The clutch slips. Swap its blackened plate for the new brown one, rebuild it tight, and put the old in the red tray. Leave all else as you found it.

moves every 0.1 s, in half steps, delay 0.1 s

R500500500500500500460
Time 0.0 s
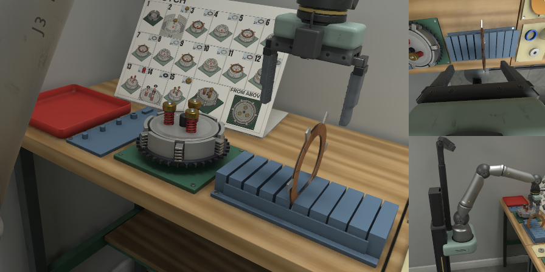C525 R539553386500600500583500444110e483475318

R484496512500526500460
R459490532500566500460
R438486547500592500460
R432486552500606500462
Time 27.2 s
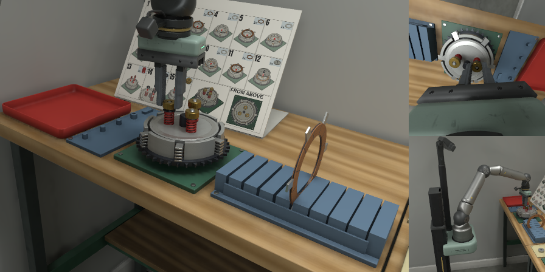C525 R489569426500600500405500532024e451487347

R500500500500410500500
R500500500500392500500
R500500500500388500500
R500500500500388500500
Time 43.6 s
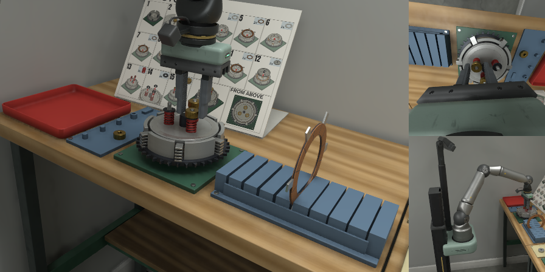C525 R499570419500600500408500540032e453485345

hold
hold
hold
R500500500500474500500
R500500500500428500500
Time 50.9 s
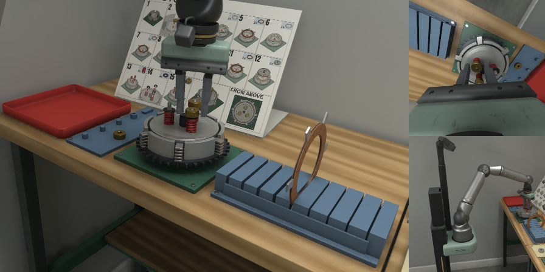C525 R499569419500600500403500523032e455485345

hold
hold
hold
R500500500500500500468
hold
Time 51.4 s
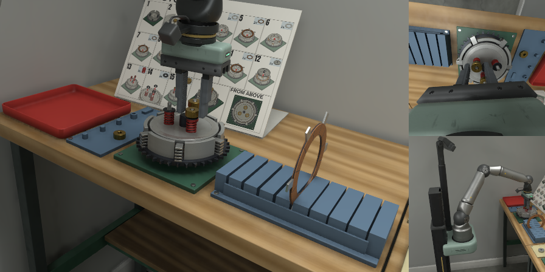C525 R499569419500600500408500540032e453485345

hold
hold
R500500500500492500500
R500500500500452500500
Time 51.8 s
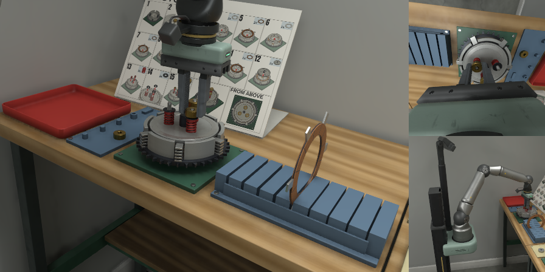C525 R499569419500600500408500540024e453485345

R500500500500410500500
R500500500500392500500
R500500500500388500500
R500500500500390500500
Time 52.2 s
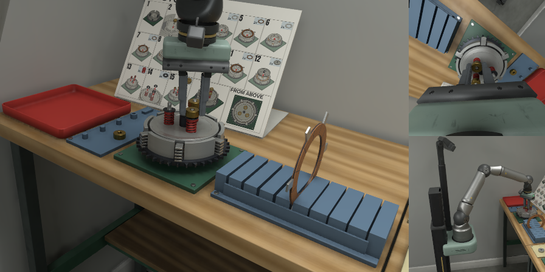C525 R499569419500600500401500483024e457484344

R500500500500390500500
R500500500500388500500
R500500500500388500500
R500500500500390500500
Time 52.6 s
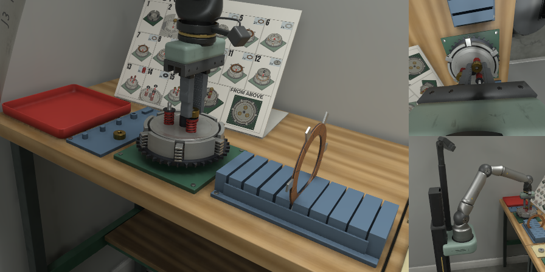C525 R499569419500600500448500414024e462483341

R500500500500390500500
R500500500500390500500
R500500500500388500500
R500500500500388500500
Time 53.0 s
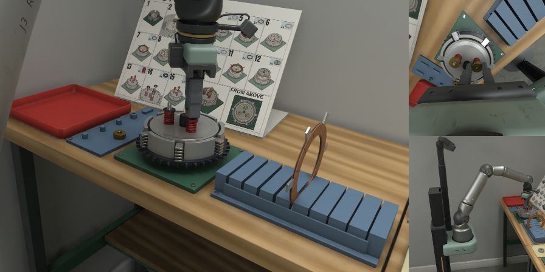C525 R499569419500600500531500405024e467482339

R500500500498390501500
R500500500498390501500
R500500500500388500500
R500500500500388500500
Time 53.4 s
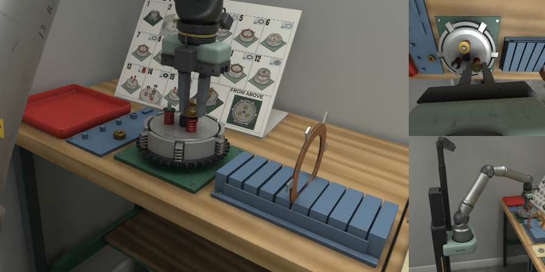C525 R499569419500600500592500461024e472482337

R500500500500390500500
R500500500500390500500
R500500500500388500500
R500500500500388500500
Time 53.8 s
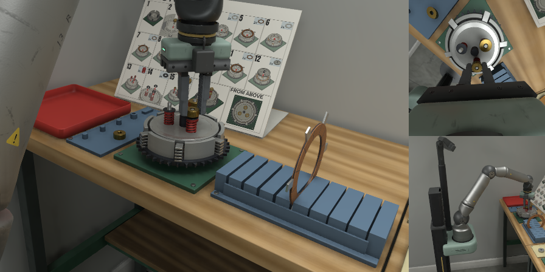C525 R499569419500600500589500545024e477482336

R500500500500390500500
R500500500500388500500
R500500500500388500500
R500500500500390500500
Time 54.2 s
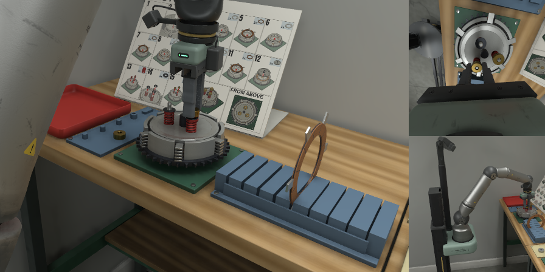C525 R499569419500600500524500597024e482483334

R500500500500390500500
R500500500500388500500
R500500500500388500500
R500500500500388500500
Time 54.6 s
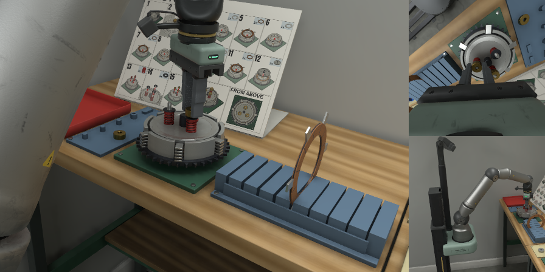C525 R499569419500600500442500581024e488484333

R500500500500398500500
R500500500500436500500
hold
hold
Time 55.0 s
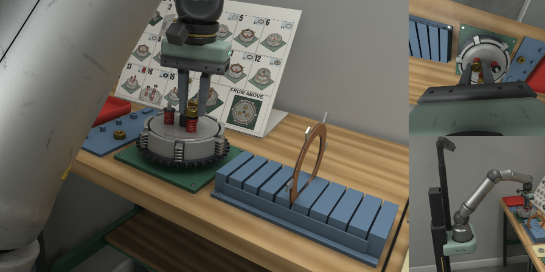C525 R499569419500600500403500525024e493486332

hold
R500500500500500500510
R500500500500500500508
hold
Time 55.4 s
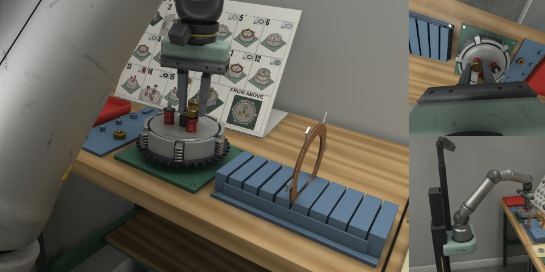C525 R499569419500600500403500523033e493486332

hold
R500500500500526500500
R500500500500572500500
R498500501500602500500
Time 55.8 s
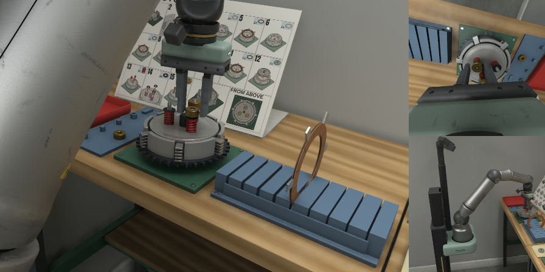C525 R499569419500600500408500539032e492485332

R500500500500610500500
R500500500500610500500
R500500500500610500500
R500500500500612500500
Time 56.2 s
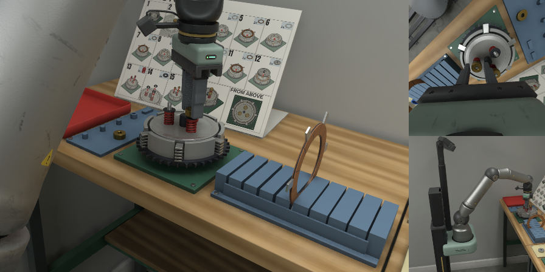C525 R499569419500600500468500595032e486484333

R500500500498612501500
R500500500498610501500
R500500500499610498500
R500500500499610498500
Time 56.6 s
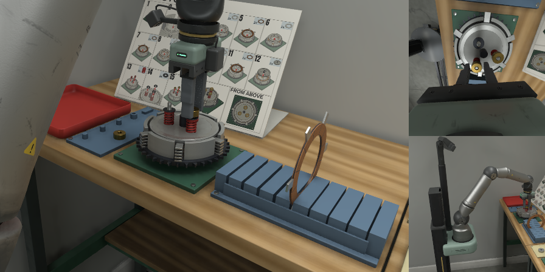C525 R499569419500600500551500586032e481483335

R500500500500612500500
R500500500500612500500
R499500498500610500500
R500500500500610500500
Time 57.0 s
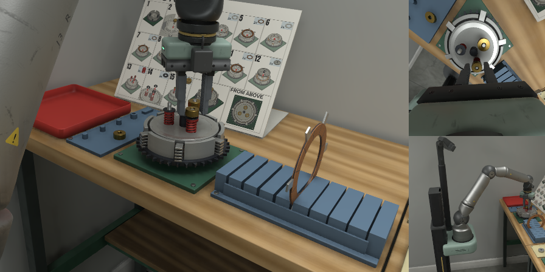C525 R499569419500600500598500517032e476482336

R500500500500612500500
R500500500500612500500
R500500500500610500500
R500500500500610500500
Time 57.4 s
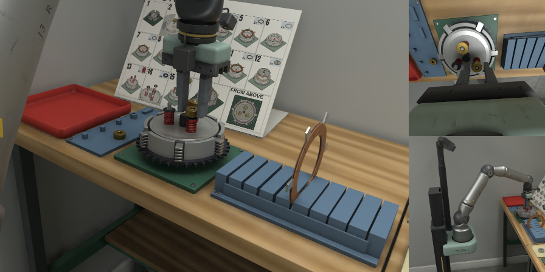C525 R499569419500600500577500436032e471482338

R500500500500612500500
R500500500500612500500
R500500500500610500500
R500500500500610500500
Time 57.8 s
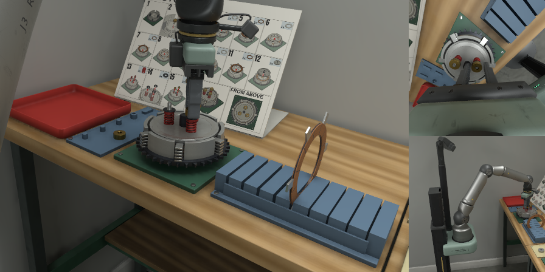C525 R499569419500600500502500400032e467482339

R500502500500612500500
R500502500500610500500e471506514
R500500500500610500500
R498498501500612500500
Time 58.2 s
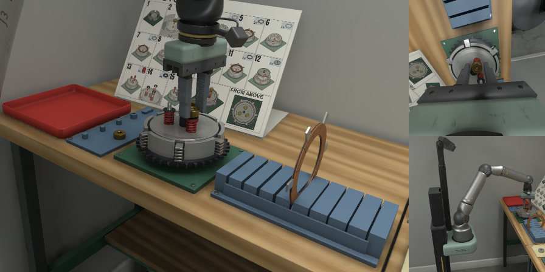C525 R499569419500600500426500433032e461483342

R500500500500612500500
R500500500500610500500
R500500500500610500500
R500500500500584500500
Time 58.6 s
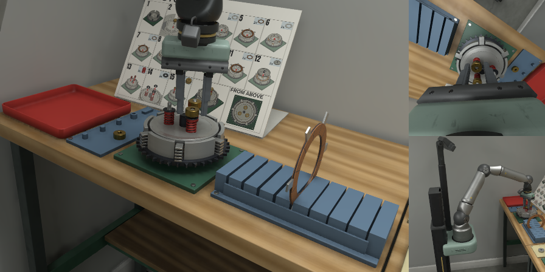C525 R499569419500600500401500513032e456484344

R500500500500540500500
hold
hold
hold
R500500500500500500468
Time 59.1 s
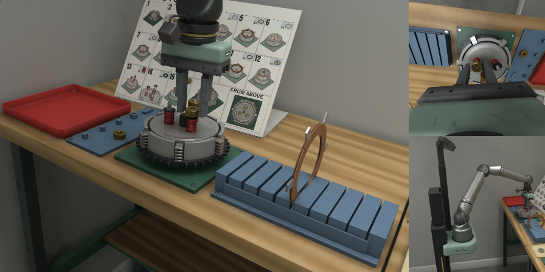C525 R499569419500600500409500540032e453485345

hold
hold
hold
R500500500500474500500
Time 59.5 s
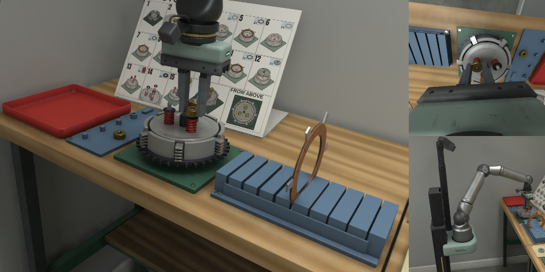C525 R499569419500600500409500541024e453485345

R500500500500428500500
R500500500500398500500
R500500500500390500500
R500500500500388500500
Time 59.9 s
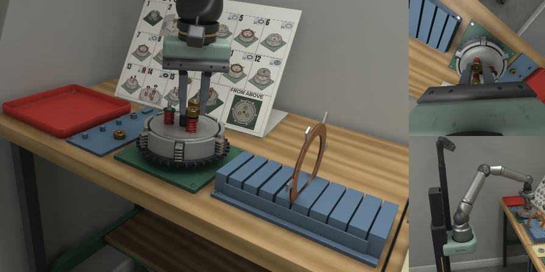C525 R499569419500600500401500484024e456484344

R500500500500388500500
R500500500500390500500
R500500500500390500500
R500500500500388500500
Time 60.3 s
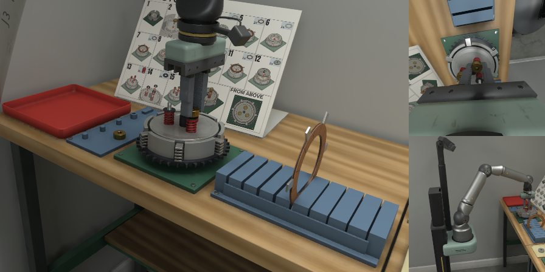C525 R499569419500600500448500415024e462483341

R500500500500388500500
R500500500500388500500
R500500500500390500500
R500500500500390500500
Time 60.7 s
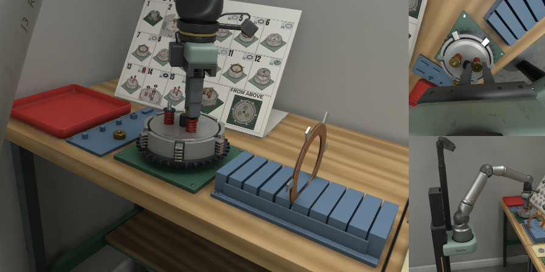C525 R499569419500600500531500405024e467482339

R500500500500388500500
R500500500500388500500
R500500500500390500500
R500500500500390500500
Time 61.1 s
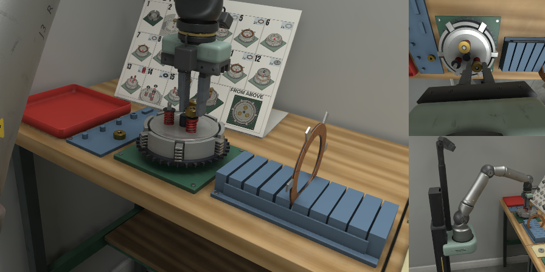C525 R499569419500600500592500462024e471482338

R500500500500388500500
R500500500501388502500
R500500500501390502500
R500500500500390500500
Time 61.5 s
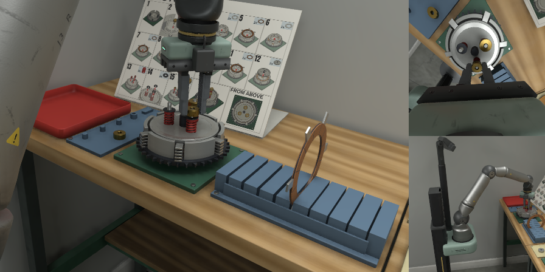C525 R499569419500600500589500545024e476482336

R500500500500388500500
R500500500500388500500
R500500500500388500500
R500500500500390500500
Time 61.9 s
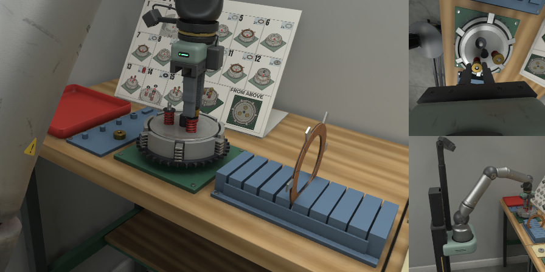C525 R499569419500600500524500597024e481482334

R500500500500390500500
R500500500500388500500
R500500500500388500500
R500500500500388500500
